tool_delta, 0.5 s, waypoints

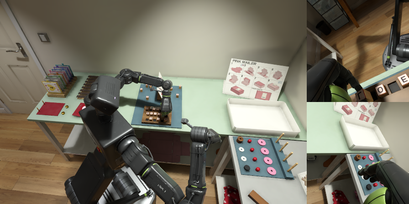R 244 817 492, 0 100 0, 78 0 62, 96, tips 15 -12 123, 21 106 124, 4 106 125, -13 107 122, -28 104 102. L 45 1009 854, -8 99 8, 0 -8 100, 7, tips 16 -32 124, 16 -61 125, 7 -45 62, -10 -43 56, -22 -42 51. Base. Camera 1107, -2 72 70, 100 2 0

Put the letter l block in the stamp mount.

R500500500500500500500 L501488526498500514493t501486496i502513496m500500500r500501500l501501500 B500500500
